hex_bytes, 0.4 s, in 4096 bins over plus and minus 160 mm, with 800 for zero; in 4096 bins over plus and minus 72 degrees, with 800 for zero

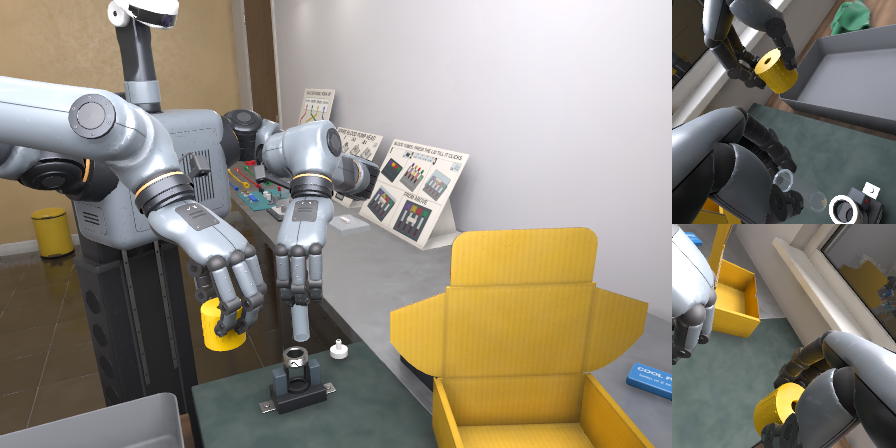R -137 261 499, -1 100 0, 84 1 -54, 37, tips 17 20 123, 26 71 124, 6 77 124, -14 68 121. L -66 299 624, 0 100 1, 12 -1 99, 16, tips 17 -29 123, 25 -62 124, 6 -61 124, -13 -56 121. Base. Camera 496, -1 30 95, 100 4 0

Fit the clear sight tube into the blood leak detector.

800800800800800800C5480080080080080080080080080080080080087386E89B8257F8803FD7800800800800800800800800800800800800800800800
